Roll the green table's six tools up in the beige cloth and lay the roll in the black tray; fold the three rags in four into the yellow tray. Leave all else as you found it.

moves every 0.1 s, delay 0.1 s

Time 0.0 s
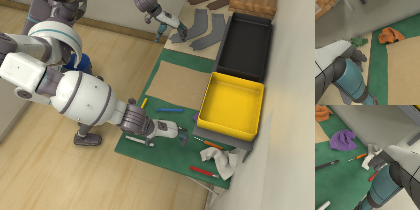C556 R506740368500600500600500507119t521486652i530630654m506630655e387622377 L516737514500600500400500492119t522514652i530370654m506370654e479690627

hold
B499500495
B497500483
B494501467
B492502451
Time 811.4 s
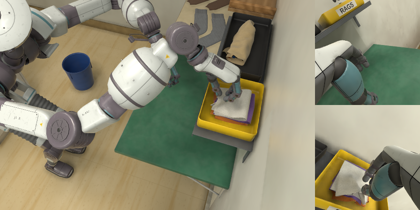C556 R553675380516598493589482458008t521544653i530572655m506572655e431683350 L507733445506598479439520577075t521490653i530394654m505394654e444715579

R501506500
R500506500
R500506501e499501497
R500506501
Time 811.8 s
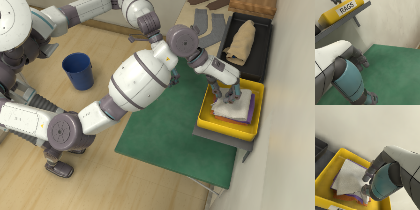C556 R554677380516598493589482458008t521544653i530572655m506572655e431684349 L507733445506598479439520577075t521490653i530394654m505394654e444715579

R501505501
R501506500
R501506501
R500506501
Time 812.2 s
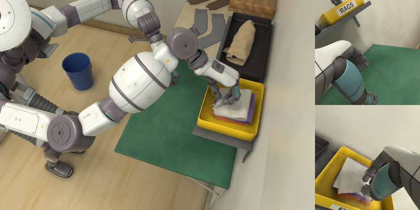C556 R554680380516598493589482458008t521544653i530572655m506572655e431685349 L507733445506598479439520577075t521490653i530394654m505394654e444715579

R500506501
R500506500
R501506500
R501506501
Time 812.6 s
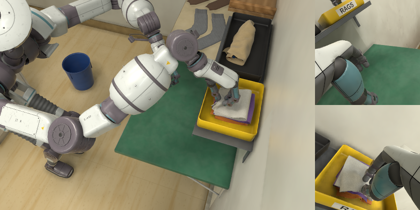C556 R554682380516598493589482458008t521544653i530572655m506572655e431687348 L507733445506598479439520577075t521490653i530394654m505394654e444715579

R501506501
R500506501
R500506501
R500505501
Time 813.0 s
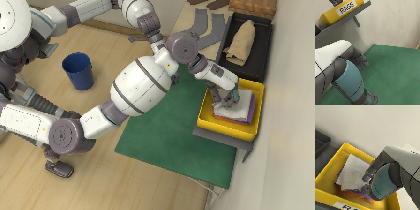C556 R554685381516598493589482458008t521544653i530572655m506572655e431689348 L507733445506598479439520577075t521490653i530394654m505394654e444715579

R501504500
R501503500
hold
hold
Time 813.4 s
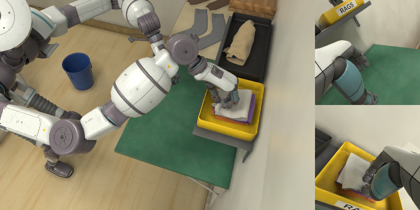C556 R554686381516598493589482458008t521544653i530572655m506572655e431689348 L507733445506598479439520577075t521490653i530394654m505394654e444715579

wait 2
R500499500
R500497500
R499494500
R499492500
R500489500
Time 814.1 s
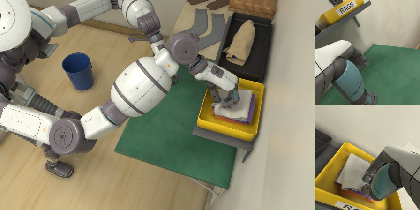C556 R554684381516598493589482458008t521544653i530572655m506572655e431688348 L507733445506598479439520577075t521490653i530394654m505394654e444715579

R500488500
R500487500
R499488499
R499488500
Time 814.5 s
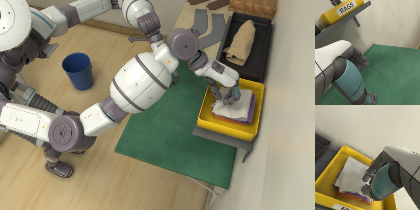C556 R554679381516598493589482458008t521544653i530572655m506572655e431685350 L507733445506598479439520577075t521490653i530394654m505394654e444715579

R499488500t500498500i500502500m500501500
R499487500e499488502
R497488500
R494487500499500498500t500498500i500502500m500502500
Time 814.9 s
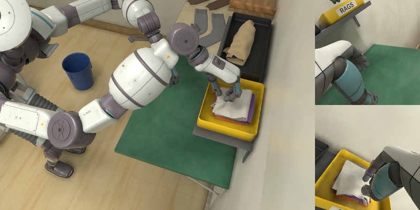C556 R554674381516598493589482458011t521542653i530574655m506573655e431681351 L507733445506598479439520577075t521490653i530394654m505394654e444715579

R491487500
R489486500498500497500t500497500i500503500m500504500
R487485500498500497500t500499500i500501500m500502500
R487486501498500497500t500497500i500503500m500503500
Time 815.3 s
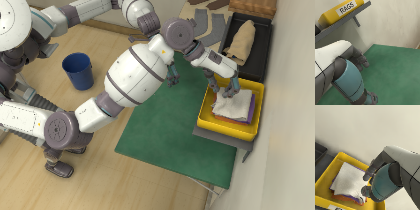C556 R549668381520597490588478458016t521540653i530576655m506576655e429680347 L507733445506598479439520577075t521490653i530394654m505394654e444715579

R487486501499500497500t500499500i500501500m500501500
R487488501499500496500t500496500i500504500m500503500
R487488500499500497500t500499500i500501500m500501500
R489491501498500497500t500496500i500504500m500504500
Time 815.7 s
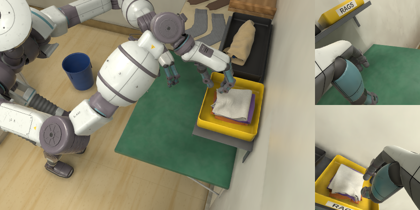C556 R545663381525596489587472459020t521537653i530579655m506578655e427680343 L507733445506598479439520577075t521490653i530394654m505394654e444715579

R491492501t500499500i500501500m500501500
R493495501499500499500t500496500i500504500m500504500
R496496500500500499500
R498498500
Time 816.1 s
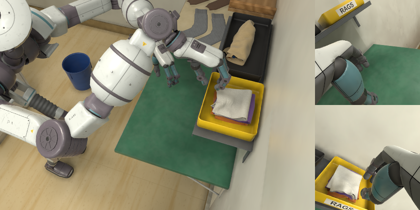C556 R541660381528595487586469459026t521535653i530582655m506581655e426680341 L507733445506598479439520577075t521490653i530394654m505394654e444715579

hold
hold
hold
R498499500t501497500i500503500m500503500 L500499501t500503500i500498500m500498500
R495499499500499499500t501494500i500506500m500506500 L499499501t500506500i500494500m500494500
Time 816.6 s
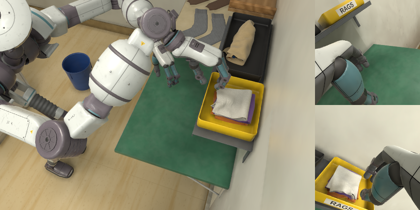C556 R541660381528595487586469459030t521533653i530583655m506583655e426680341 L507733445506598479439520577075t521490653i530394654m505394654e444715579

R492499498500498499500t500491500i500509500m500509500e495501490 L499498502t500509500i499491500m500491500
R489500498500498499500t500489500i500511500m500511500e494503488 L498498502t501511500i499489500m500489500
R486499498500498499500t500488500i500511500m500511500e493504487 L498497502t501512500i500489500m500489500
R483502498501498499500t500488500i500511500m500512500e493507485 L497499503t500512500i500493501m500489500
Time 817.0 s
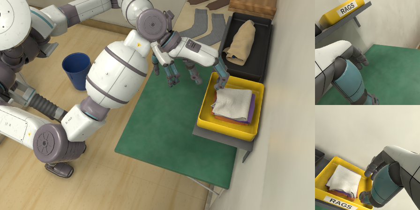C556 R537659381530595487586468461050t521523653i530594655m506594655e423681336 L506732446506598479439520577096t521500653i530383655m505384654e443714579

R481501497501497499500t500488500i500511500m500511500e491506483 L498496503t500511499i500490499m501489500
R479502497500497498500t500488500i500511500m500511500 L498496503t500508499i500492499m501491500
R476501497500497498500t500488500i500511500m500511500 L497495503499500499500
R475503497501497499500t500488500i500511500m500512500 L496496504m500498500
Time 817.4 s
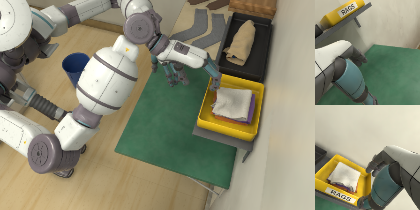C556 R529660380533594489587465464078t521509653i530608655m506608655e419685328 L505731447506598479439520577119t521513652i530371654m506371655e442714581

R475502497501497499500t500488500i500511500m500512500 L496495504
R475503498501497499500t500488500i500511500m500511500 L496495504
R475503497501497499500t500489499i500510499m500511499 L496495504
R475503496500497499500t501491498i500507499m500510499e486505482 L496495505
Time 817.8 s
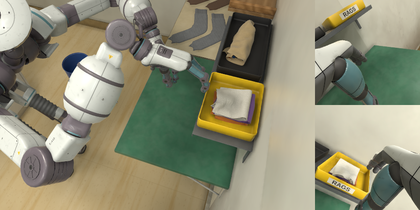C556 R519661379536593491587463468109t521493653i530622655m506622655e414689321 L504729449507597478439522576119t521514651i530370654m506370655e440713582

R476503497500496500500i500506499m500507500 L495495505
R477503497501496500500 L495495505
R479504497501497500500t500499500 L496494504
R479506496501497500500 L496494504
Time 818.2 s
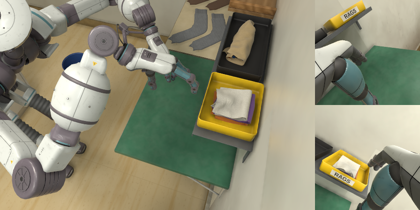C556 R509662378538592494588462472119t522486651i530629654m506631655e409692314 L502727451507597478439522576119t521514651i530370654m506370655e439712584

R478508495501496500500 L496494505499500500500
R476510495501496500500 L495494505
R476511495501496500500 L495495504
R475512495501496500500 L495495504500501499500
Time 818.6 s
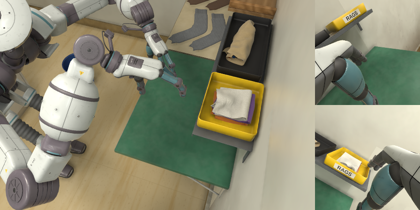C556 R499666376539592497589461476119t521486652i530628654m506631655e403698308 L500724453507597477439522576119t521514651i530370654m506370655e437711586

R475515495502496501500e480513482 L496495504
R475515495502496501500 L496495504500500500500
R475515495502495501500 L496494504
R476516495501495500500 L496495504
